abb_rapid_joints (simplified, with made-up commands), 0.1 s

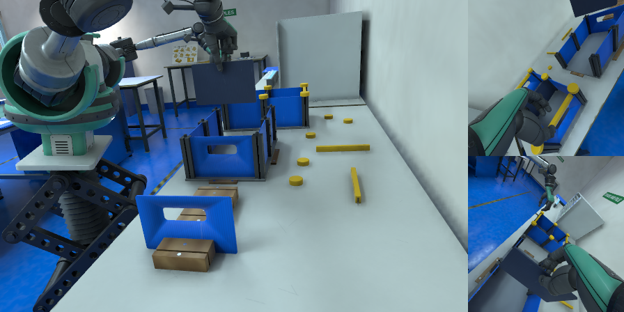R joints 139 48 -110 112 124 -51 -12, 451 -42 1098, 6 4 -100, 36 93 6, 0, tips 15 39 124, 24 54 125, 7 52 125, -10 43 56, -22 42 51. L joints 137 83 -120 88 119 -70 -44, 501 432 1009, 0 -1 -100, -70 71 0, 26, tips 15 -26 124, 23 -67 126, 6 -67 125, -10 -40 66, -21 -39 59. Torso joints 217. Base. Camera 344 -993 1184, 11 93 -35, 98 -16 -10
T_ROB_R: MoveAbsJ [139.5,48.4,-109.7,111.8,123.9,-51.3,-12.0], v10, fine, tool0;
T_ROB_R: g_MoveTo 0.0;
T_ROB_R: Set_thumb [15.4,38.8,123.9];
T_ROB_R: Set_index [23.9,53.6,124.8];
T_ROB_R: Set_middle [6.8,52.3,125.3];
T_ROB_R: Set_ring [-10.4,43.2,55.5];
T_ROB_R: Set_little [-21.9,42.3,51.0];
T_ROB_L: MoveAbsJ [136.7,83.2,-119.8,87.7,119.3,-70.2,-44.4], v10, fine, tool0;
T_ROB_L: g_MoveTo 25.7;
T_ROB_L: Set_thumb [15.1,-26.3,124.2];
T_ROB_L: Set_index [23.4,-67.2,125.6];
T_ROB_L: Set_middle [5.9,-66.9,125.2];
T_ROB_L: Set_ring [-10.0,-39.9,66.4];
T_ROB_L: Set_little [-21.4,-39.2,59.5];
Set_torso [216.6];
Set_base [0.0,0.0,0.0];

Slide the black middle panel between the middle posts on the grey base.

T_ROB_R: MoveAbsJ [137.1,42.5,-110.7,109.9,120.9,-46.0,-9.3], v300, fine, tool0;
T_ROB_R: Set_thumb [16.2,46.2,121.5];
T_ROB_R: Set_index [22.5,50.2,123.4];
T_ROB_R: Set_middle [6.0,48.8,123.6];
T_ROB_R: Set_ring [-10.6,43.5,55.3];
T_ROB_R: Set_little [-21.5,42.2,51.0];
T_ROB_L: MoveAbsJ [136.7,83.2,-119.8,87.8,119.3,-70.3,-44.2], v20, fine, tool0;
T_ROB_L: g_MoveTo 25.9;
T_ROB_L: Set_thumb [15.3,-26.7,124.2];
T_ROB_L: Set_index [23.4,-67.4,125.6];
T_ROB_L: Set_middle [5.9,-67.1,125.2];
T_ROB_L: Set_ring [-9.7,-40.1,66.6];
T_ROB_L: Set_little [-21.1,-38.4,59.6];
